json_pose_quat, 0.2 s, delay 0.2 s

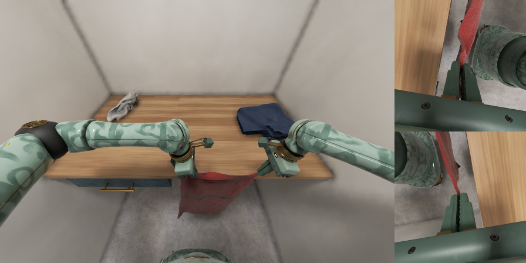R 384 -241 913, 0 27 -96, 100 1 0, 2. L 379 11 915, -1 -26 -97, -100 1 1, 5. Base. Head 0 46. Camera 149 0 1369, 70 0 -72, 0 -100 0
{"right": {"position": [0.384, -0.241, 0.913], "rotation": [0.095, -0.699, -0.703, -0.097], "gripper": 0.002}, "left": {"position": [0.379, 0.011, 0.915], "rotation": [0.098, 0.699, -0.702, 0.088], "gripper": 0.005}, "base": [0.000, 0.000, 0.000], "head": [0.000, 0.799]}

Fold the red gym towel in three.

{"right": {"rotation": [0.095, -0.699, -0.702, -0.097], "gripper": 0.000}, "left": {"rotation": [0.099, 0.698, -0.703, 0.088], "gripper": 0.003}, "base": [0.042, 0.001, 0.001]}
